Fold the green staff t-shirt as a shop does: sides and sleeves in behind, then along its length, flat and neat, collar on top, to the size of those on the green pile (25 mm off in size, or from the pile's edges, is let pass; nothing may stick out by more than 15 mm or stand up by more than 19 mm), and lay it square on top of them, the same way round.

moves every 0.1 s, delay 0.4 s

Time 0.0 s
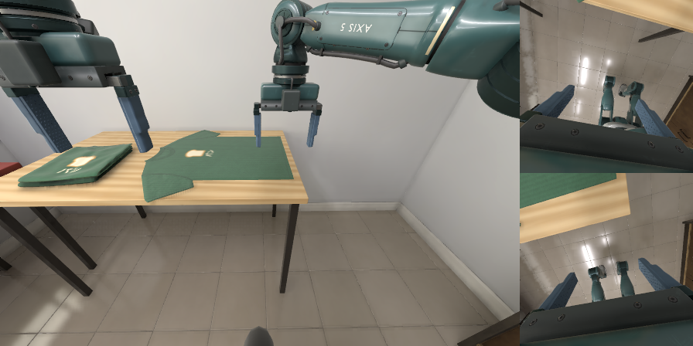C532 R516541348500600500600500501110e570500298 L444528308500600500600500502110e393490257 E500532

hold
R500498500 L500498500
R500493500e500493500 L500493500e500493500
R500487500e500486500 L500487500e500486500
R500481500e500481500 L500481500e500481500
R500477500e499479500 L500477500e501479500
R499475500e499478500 L500475500e501478500
R500476500e499478500 L500477500e501478500
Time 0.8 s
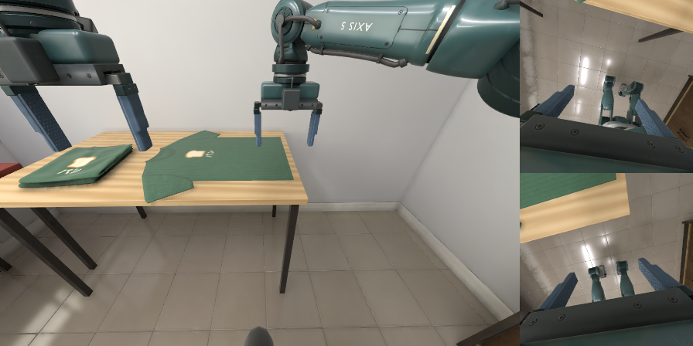C532 R516541348500600500600500501110e570500298 L444528308500600500600500502110e394491257 E500532

R500479500e500479500 L500479500e500479500
R500481500e500480500 L500480500e500480500
R500481500e500480500 L500480500e500480500
R500480500e500480500 L500480500e500480500
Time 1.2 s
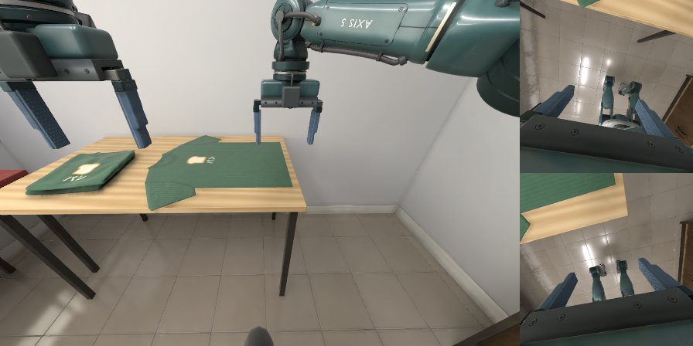C532 R516540348500600501600500501110e570500298 L444526308500600500600500502110e394491257 E500532

R500480500e500480500 L500481500e500480500
R500480500e500480500 L500480500e500480500
R500480500e500480500 L500480500e500480500
R500480500e500480500 L500480500e500480500
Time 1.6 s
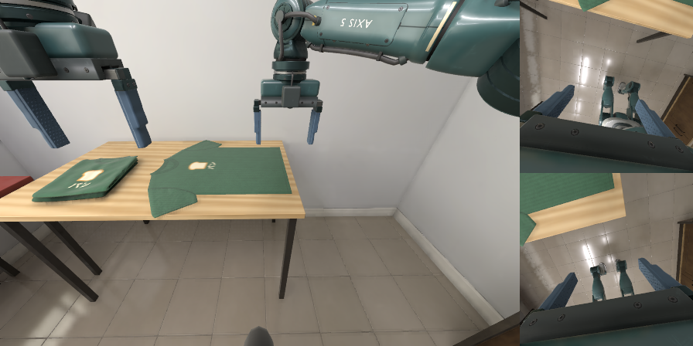C532 R516540348500600500600500501110e570500298 L444526308500600500600500502110e394491257 E500532

R500481500e501480500 L500481500e500480500
R500483500e501481500 L500483500e499481500
R500487500e502483501 L500488500e498483500
R500494500e502490501 L500494500e498491501
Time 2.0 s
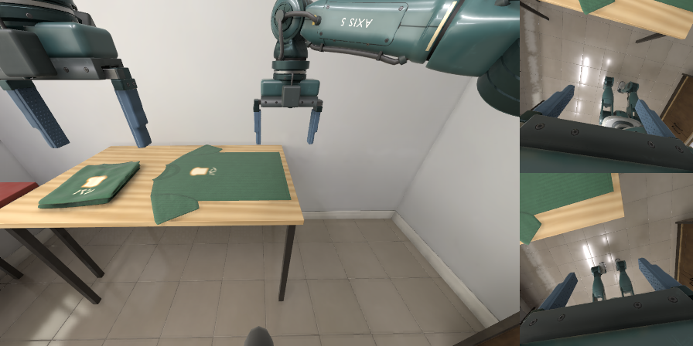C532 R516539348500600500600500501110e569499298 L444526308500600500600500502110e394490257 E500532

Le499498501
hold
hold
hold
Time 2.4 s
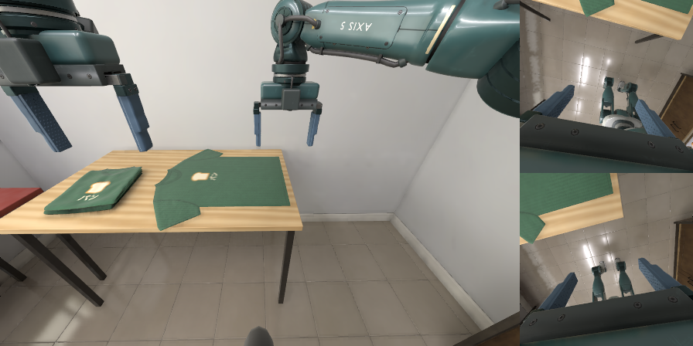C532 R516541348500600501600500500110e570500298 L444528308500600500600500502110e394491257 E500532

hold
B503502500
B509506500
B517512500
B525517500
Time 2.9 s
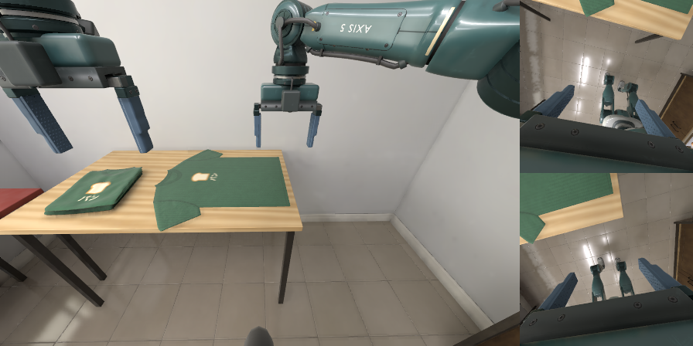C532 R516541348500600500600500501110e570500298 L444528308500600500600500502110e393490257 E500532

B533522500
B539526500
B544529500
B548532500
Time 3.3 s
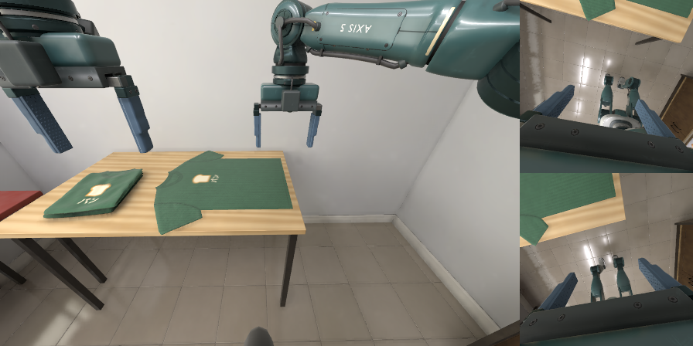C532 R516541348500600501600500501110e571500297 L444528308500600500600500502110e394490256 E500532

B551534500
B553535501
B553535501
B552535500
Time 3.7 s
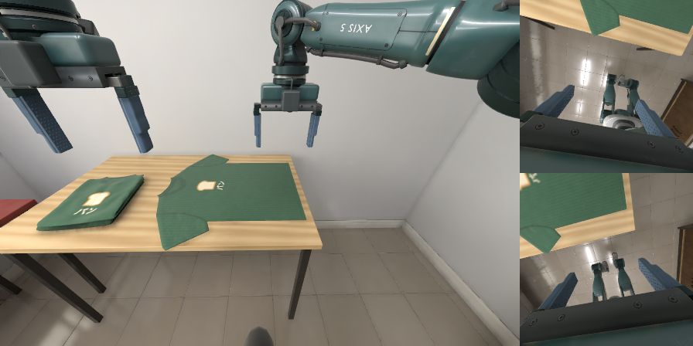C532 R516541348500600501600500501110e570500298 L444528308500600500600500502110e393490257 E500532

B549533500
B545530500
B541528500
B535524500
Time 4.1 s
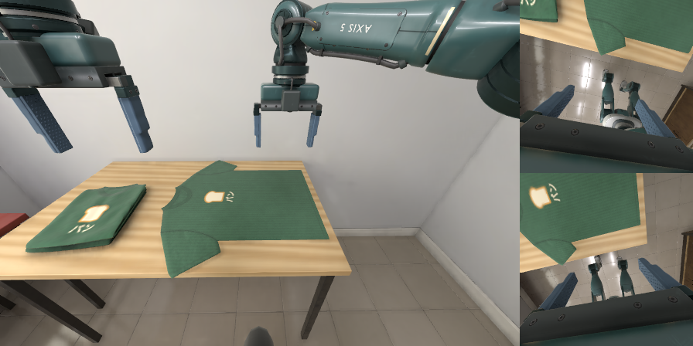C532 R516541348500600500600500501110e572500295 L444528308500600500600500502110e395490254 E500532

B530520500
B522514500
B514509500
hold
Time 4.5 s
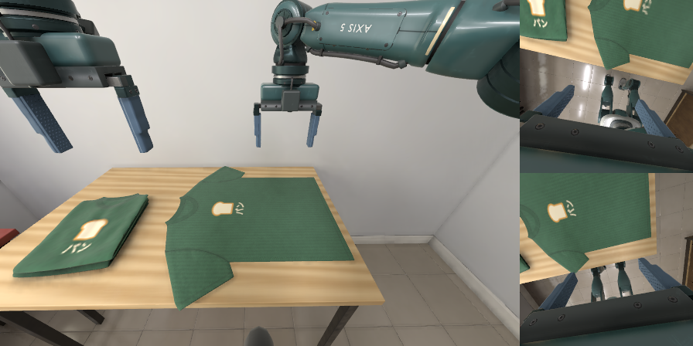C532 R516541348500600500600500501110e572500296 L444528308500600500600500502110e395490255 E500532

hold
hold
hold
hold
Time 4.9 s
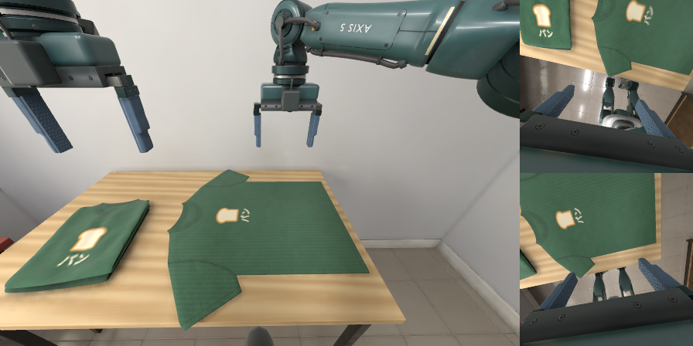C532 R516541348500600500600500500110e570500297 L444528308500600500600500502110e394490256 E500532

hold
hold
E501501
E511516
